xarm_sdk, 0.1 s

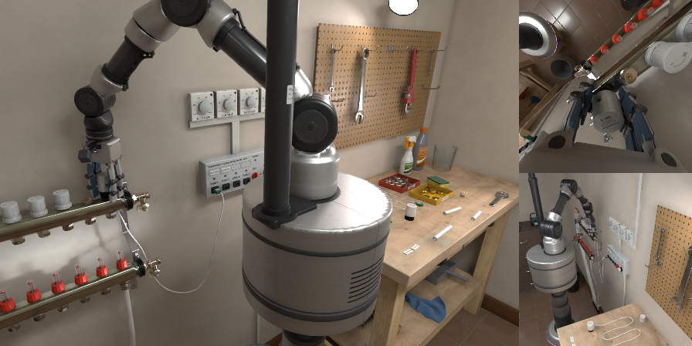R 449 351 305, 14 0 -99, 80 59 12, 47. Camera -477 547 689, 73 -58 -36, -62 -79 2
arm.set_servo_cartesian([448.7, 351.4, 305.3, 173.2, 4.8, 126.2])
arm.set_gripper_position(330)

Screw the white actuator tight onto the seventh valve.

arm.set_servo_cartesian([447.6, 350.5, 304.9, 173.1, 4.7, 125.7])
arm.set_gripper_position(331)
